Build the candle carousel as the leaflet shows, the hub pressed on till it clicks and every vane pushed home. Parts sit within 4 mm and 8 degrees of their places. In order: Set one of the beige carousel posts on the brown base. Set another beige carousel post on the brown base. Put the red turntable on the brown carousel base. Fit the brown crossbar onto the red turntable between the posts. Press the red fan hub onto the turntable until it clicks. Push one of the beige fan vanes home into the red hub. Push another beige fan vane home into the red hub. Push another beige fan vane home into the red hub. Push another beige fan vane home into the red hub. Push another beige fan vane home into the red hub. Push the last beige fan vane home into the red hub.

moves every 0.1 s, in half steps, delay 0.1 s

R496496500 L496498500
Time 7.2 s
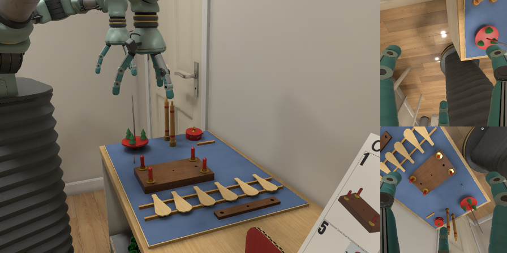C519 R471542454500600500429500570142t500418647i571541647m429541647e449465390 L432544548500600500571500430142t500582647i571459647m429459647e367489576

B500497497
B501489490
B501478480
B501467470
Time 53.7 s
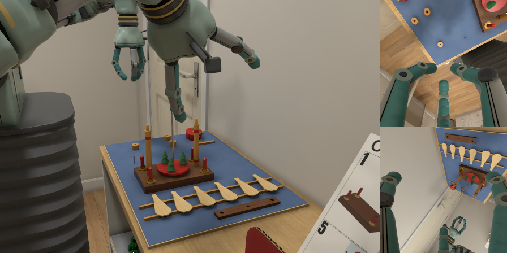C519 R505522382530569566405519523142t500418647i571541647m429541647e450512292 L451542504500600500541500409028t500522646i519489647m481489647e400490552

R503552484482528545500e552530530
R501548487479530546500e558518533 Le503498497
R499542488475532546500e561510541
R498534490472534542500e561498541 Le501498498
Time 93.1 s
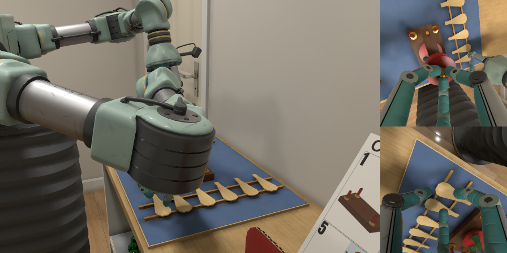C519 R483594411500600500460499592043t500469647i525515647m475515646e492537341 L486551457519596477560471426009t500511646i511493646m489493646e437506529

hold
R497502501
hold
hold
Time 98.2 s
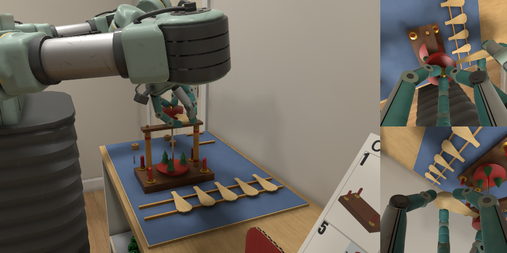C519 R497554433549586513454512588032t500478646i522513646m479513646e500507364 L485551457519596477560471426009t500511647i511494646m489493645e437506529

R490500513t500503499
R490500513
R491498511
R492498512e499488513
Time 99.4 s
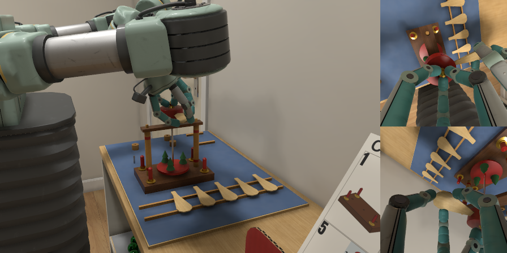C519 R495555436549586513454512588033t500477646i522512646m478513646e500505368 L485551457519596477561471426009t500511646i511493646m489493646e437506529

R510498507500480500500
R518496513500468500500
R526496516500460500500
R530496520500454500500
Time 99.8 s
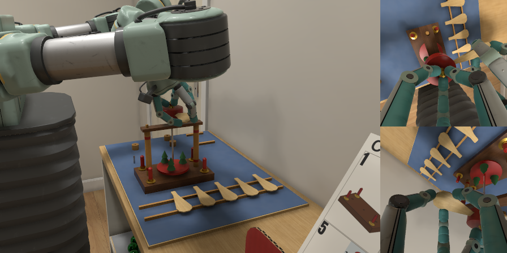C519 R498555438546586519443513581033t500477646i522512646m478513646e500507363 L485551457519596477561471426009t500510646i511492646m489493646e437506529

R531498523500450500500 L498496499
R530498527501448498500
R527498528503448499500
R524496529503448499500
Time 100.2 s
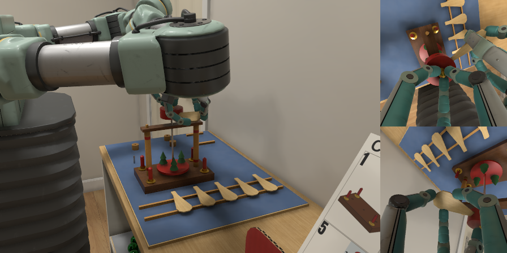C519 R503555442540586531423513563033t500477646i522512646m478513646e499511357 L486551457519596477561471426009t500510646i510492646m488494646e437506529

R522498530500448500500i486498495m513497495 L497496501
R520496533500450500500 Li496506497m506501498
R518498537500450500500 Lm506500498
R516496538502450501500 Li496506497m507500498
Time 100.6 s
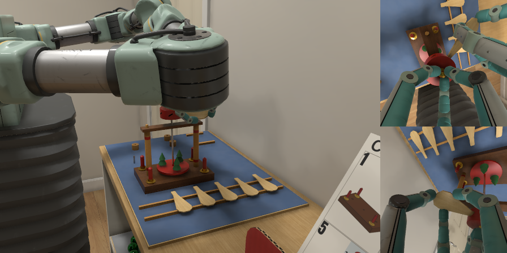C519 R506555447530587540409513540033t500477646i522513646m478513646e499514355 L486551457519596477560471426009t500510646i511493646m488494646e437506529

R513496539502448501500
R511496538500448500500
R507498538501450498500 Li494504496
R504498535501454498500 Li494504497m507500497
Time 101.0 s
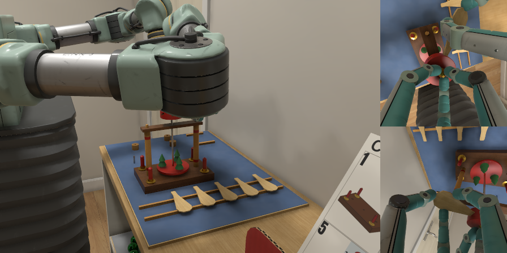C519 R508555453517587547402512513033t500477646i522513646m478513646e499516357 L486551457519596477561471426008t500510646i511494646m488494646e436506529

R501498531501462498500 Li494503497
R501496522500474500500 Lm507499497
Lt500499499
hold
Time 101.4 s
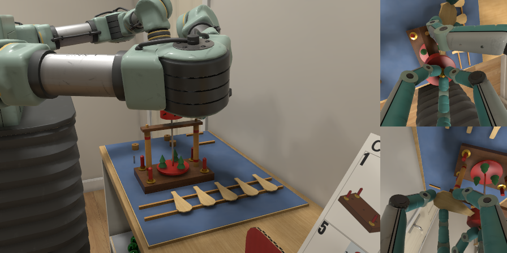C519 R509555457509587549401512496033t500477646i522513646m478513646e500516359 L486551457519596477561471426008t500510646i511493646m488493646e436506529

hold
hold
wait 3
L498496499i493503497m507501498
hold
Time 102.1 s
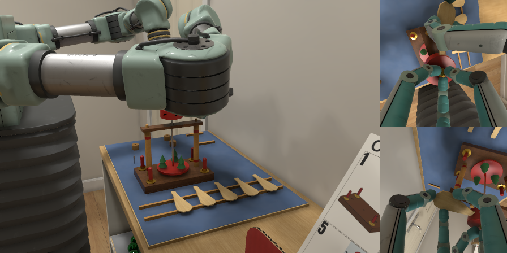C519 R509555457509587549401513496033t500477646i522513646m478513646e500516359 L486551457519596477561471426009t500510646i511494646m489492646e436506529

Lm506502497
Li494502497m506503497
hold
hold
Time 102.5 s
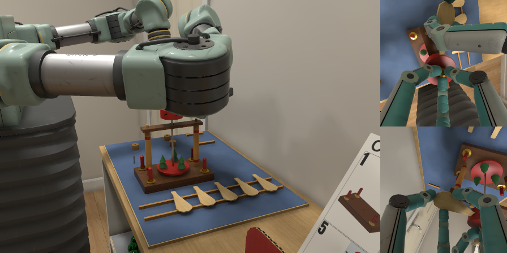C519 R509555457509587549401513496033t500477646i522513646m478513646e500516359 L486551457519596477561471426008t500510646i511494646m489492646e437506528

Rt500502499i492499498m507498498 Lt500499500m505503497
Rt500501500i499500500m501500500
Rt500499500i501501500m499501500
Rt500497500i502501500m498501500 Lm506504497
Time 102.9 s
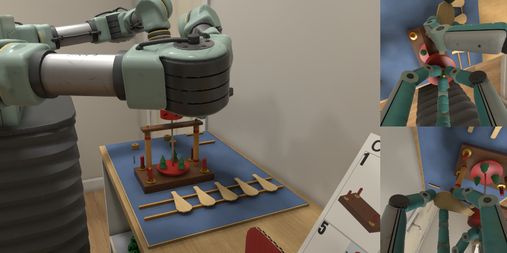C519 R509555457509587549401513496035t500477646i523513646m477513647e500516359 L486551457519596477560471426009t500511646i511494646m489492646e437506528

Rt500496500i502502500m497502500 Li494501497
hold
Rt500497500m499501500 L497498501
Rt500497500 Lt500498499i495501498
R496494498
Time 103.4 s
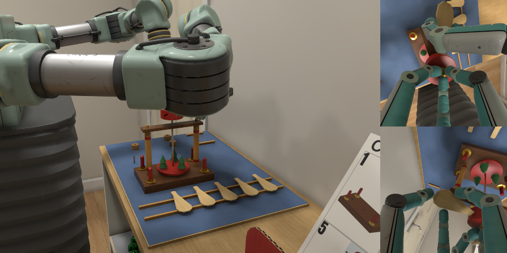C519 R509555457509587549401512496043t500471647i526515647m475515647e500516359 L486550457519596477560471426008t500511647i510493645m489493646e437506528

R496488494 Li496502498
R499478487m499500500
R503466475499504502500
R508462462497510503500
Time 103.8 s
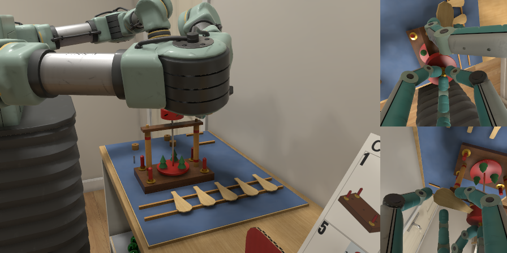C519 R509552456509587549401512496044t500470647i526515647m474515647e499515358 L486550457519596477560471426008t500512647i510494645m489493646e437506528

R513466447494520508500
R520478437491530511500
R521492428488538512500
R514510430485544513500 Lt500496498i497502499
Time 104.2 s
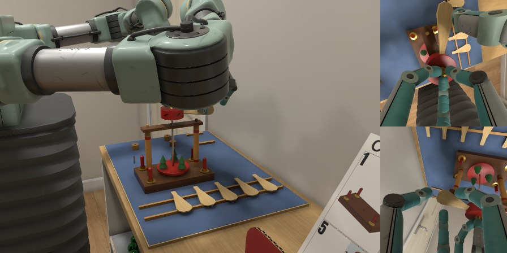C519 R512549447511589545401508509044t500470647i526515647m474515647e498512352 L486550457519596477560471426008t500512647i510494645m489493646e437506529

R502528437484546515500e494494475
R488544444484546515500
R476556452484546517500
R468566455482546516500
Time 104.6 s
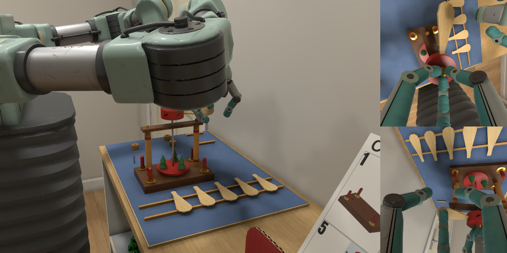C519 R512553438513592536405502530044t500470647i526515647m474515647e497511349 L486550457519596477560471426008t500511646i510494646m489493646e437506529

R464568458482548516500
R462570459483546514500
R463570459484546515500
R463570459484546515500
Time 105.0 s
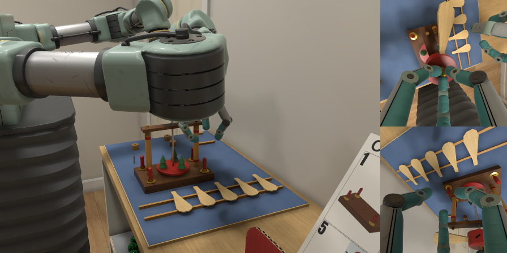C519 R507566430512597523417498555044t500470647i526515647m474515647e497516347 L486550457519596477560471426008t500511646i510494646m489493646e437506529

R463572459484548515500 Lm505504497
R463572459484548515500
R463572459484546515500
R463572459484546517500
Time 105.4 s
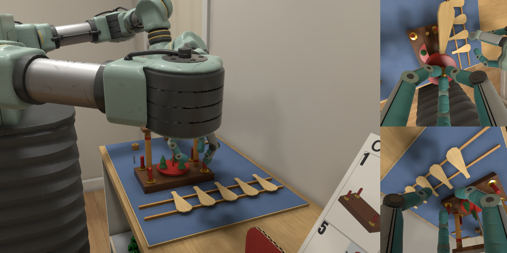C519 R502576424509599513431497573044t500470647i526515647m474515647e497520346 L486550457519596477560471426008t500511646i510494646m489494646e437506529

R463570459484546515500
R466572463484542515500
R471572467488536512500
R478566477491526509500
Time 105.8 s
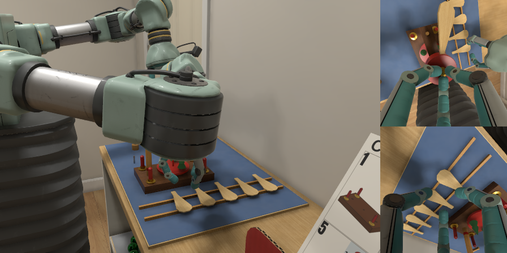C519 R497588418503600504451498587044t500470647i526515647m474515647e496526346 L486550457519596477560471426008t500511646i510494646m489494646e437506529

R485554484494516504500
R493538492497508503500
R495520498
hold
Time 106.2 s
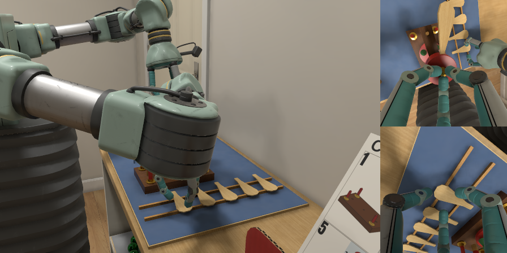C519 R495597415499600500459500591044t500470647i526515647m474515647e495533345 L486550457519596477560471426008t500511646i510494646m489494646e437506529

hold
R497498501
hold
Li498502499m504504497
R497502501
R497514501
R497524501
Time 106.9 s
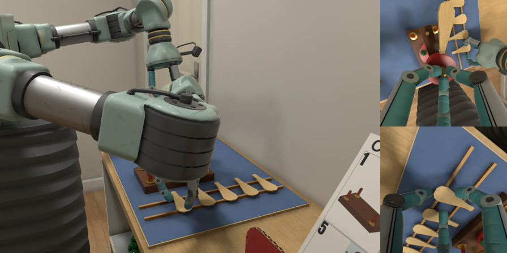C519 R494597415499600500459500591044t500470647i526515647m474515647e495533345 L486550457519596477560471426008t500511646i510494646m489494645e437506529

R499532502
R499528502
hold
R498508499
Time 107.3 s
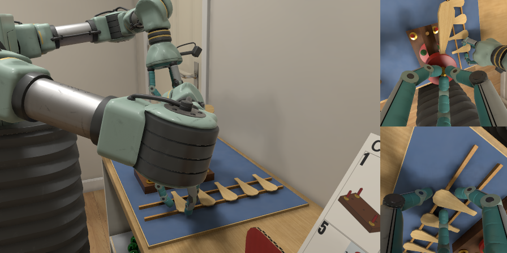C519 R495602415499600500459500591044t500470647i526515647m474515647e494536345 L486550457519596477560471426008t500512647i510494646m489494645e437506529

hold
hold
hold
Rt500503500i497498500m503498500
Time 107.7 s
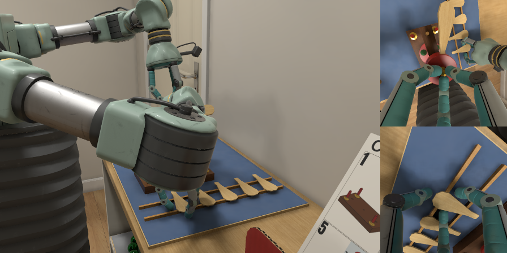C519 R495603415499600500459500591044t500470647i526515647m474515647e494537345 L486550457519596477560471426008t500512647i510494646m489495645e437506529

Rt500505500i496497500m504498500 Lt499495498m503503499
Rt500505500i496497500m504498500
Rt500505500i496498500m505498500
Rt500505500i499500500m501500500
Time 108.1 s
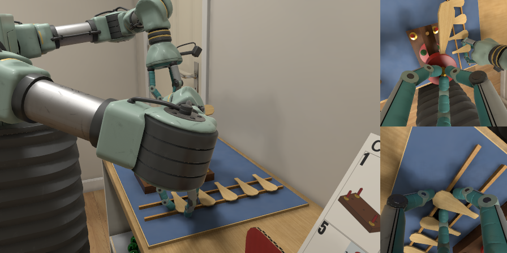C519 R495603415499600500459500591035t500476647i523513647m477513647e494537345 L486550457519596477560471426008t500511647i510494646m489494646e437506529

Rt500502499i496498498m504498498
R497498501t500505497i491495496m508495496
Rt500507496i487493494m513492494
R497496501i488494495m512494495
R497486501
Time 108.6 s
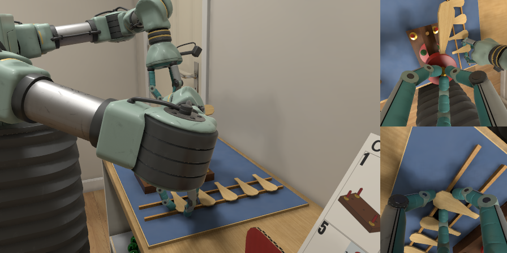C519 R495603415499600500459500591033t500477646i522512646m477512646e494537345 L486550457519596477560471426008t500511647i510494646m489494646e437506529

R497470501501500498500
R500442504501500494500
R504414506504498486500e511444505
R509390513506494476500
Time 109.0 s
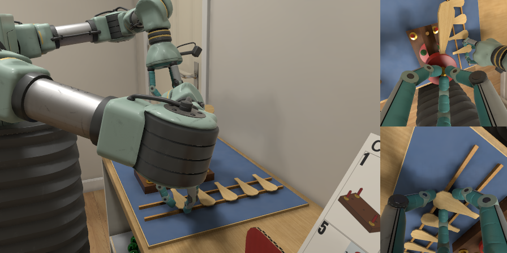C519 R495598415501600501459500591033t500477646i522512646m478512646e495533345 L486550457519596477560471426008t500511647i510494646m489494646e437506529

R513376515509490467500
R517368521509486460500
R519364522509486456500
R521362522511484452500
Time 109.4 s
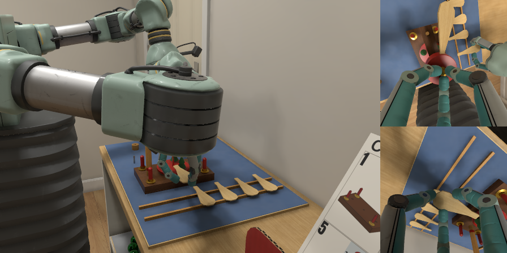C519 R498580418518598505455503589033t500477646i522512646m478512646e496520345 L486550457519596477560471426008t500511647i510494646m489494646e437506529

R520364524511486452500
R515378529509486456500
R508398536508488462500m512496496
R495434546506492472500
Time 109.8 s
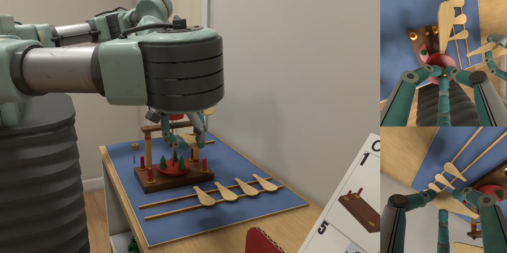C519 R502559422541590513450510586033t500477646i522512646m478512646e497508348 L486550457519596477560471426008t500511647i510494646m489494646e437506528

R484466554504494482500
R479490552
R480500544
R486502527501500498500
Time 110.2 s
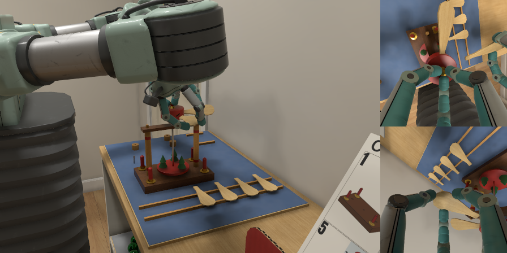C519 R501554429549586516448514584033t500477645i522512646m478513646e498504354 L486550457519596477560471426008t500511647i510494646m489494646e437506528

R490502513t500506498i487495495m512495495
hold
Li498503499m503502498
hold
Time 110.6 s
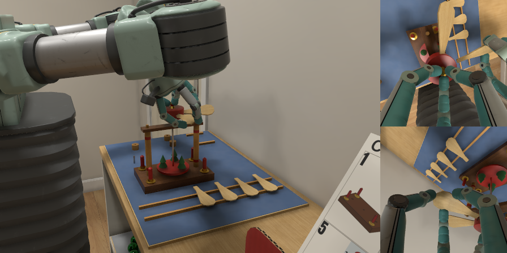C519 R499554432549585516448514585033t500477646i522512646m478513646e499504359 L486550457519596477560471426008t500511647i510494646m489494646e437506528

hold
R499498502
R501498503499498502500i488496496
R502498505501498503500
R501498507501496503500
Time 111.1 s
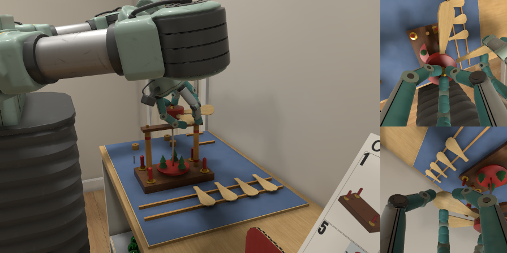C519 R500554432549586516448514584033t500477646i522512646m478513646e499505359 L486550457519596477560471426008t500511647i511495646m489494645e437506528

R499498508i487495495
R495498511
R492498512
R490498513
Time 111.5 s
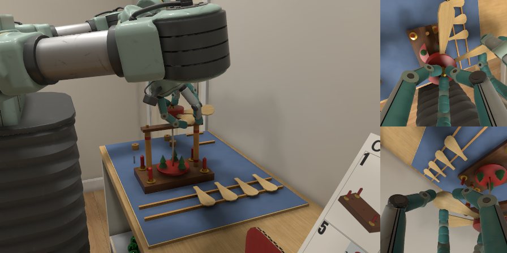C519 R500555433548586517446513583033t500477646i522512646m478513646e499505359 L486550457519596477560471426008t500511647i511495646m489494645e437506528

R490498513
R490498513
R498496499 L498498499t500496498i496501498m502504499
R500496496 L498498499m503504499
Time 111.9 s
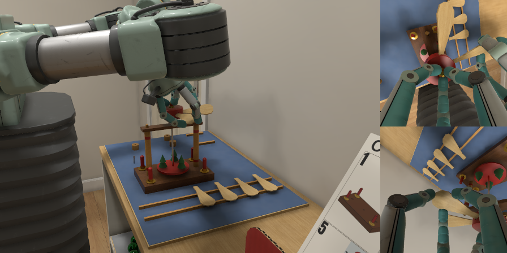C519 R499555435548586517447513584033t500476646i522511646m478512646e499505361 L485550458519596478561471426008t500508645i512494647m489493646e436506529

Lt500499499i493502497m504503498
Li494501497m506502498
hold
Lm505501498
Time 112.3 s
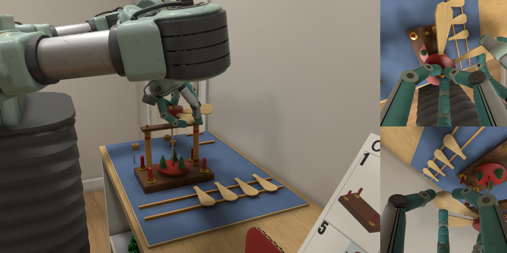C519 R499554434548586518446513583033t500476646i522512646m478512646e499505360 L486550458519596477560471426007t500509645i512494646m488494646e436506529

Li493500497m505500498
R499496497
R502496495 Lt500499500
R503496493
R503496493 Lm506500498
hold
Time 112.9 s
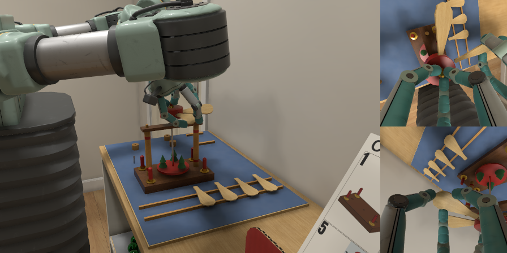C519 R500554433548586518446513584033t500476646i522512646m478512646e499505359 L486550458519596477560471426008t500509645i512494646m488494646e436506529

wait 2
Lt499500500
R497496501
R496494505496498498500
R495494506 Lm507500498
R493494510494496499500
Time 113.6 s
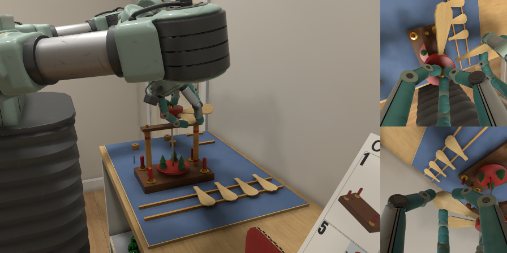C519 R500554433548586517446513583033t500476646i522512646m478512646e499505359 L486550458519596477560471426008t500509645i512494646m488494646e436506529

R492496512i487497495m512497496
R491498511
R490500513
R490500513 Lt500501500
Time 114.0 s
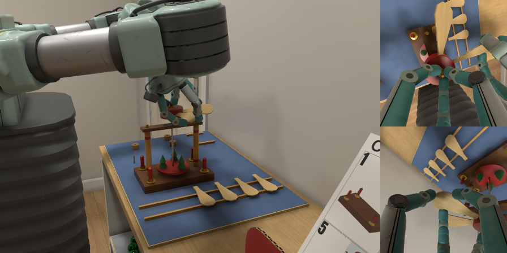C519 R499554435548586516445515582033t500477646i521513646m478513646e499504362 L486550458519596477560471426008t500509645i512494646m488494646e436506529

R490500513
R491500511 Lt500498499i494503498m505502498
R489500510
R489500510
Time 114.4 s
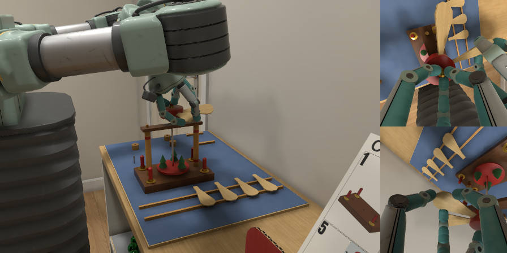C519 R498554437548586516445515582033t500477646i521513646m478513646e499504364 L486550458519596477560471426008t500509645i512494646m488494646e436506529

R491500511 Li494502497
R491500509
R492498507
R498498499
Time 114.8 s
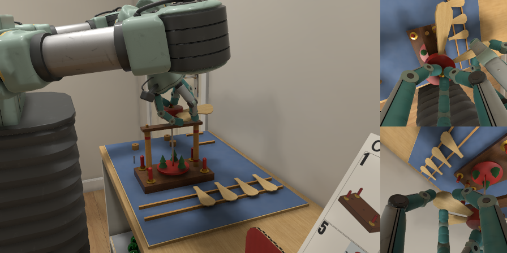C519 R497555438548586516445515582033t500477646i521513646m478513646e499504366 L486550458519596477561471426007t500509645i512494646m488494646e436506529

L498498499
Lt500499500
Li493502497
hold
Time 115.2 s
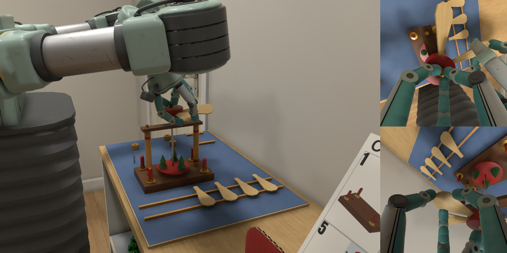C519 R497555438548586516445515582033t500477646i521512646m478513646e499504366 L486550458519596477560471426007t500509645i512494646m488494646e436506529

Lt500499499
R497496501
R503496503500492500500
R509498509500480500500t500506498i488495495m513497495
R519498515500468500500
R525498518500458500500
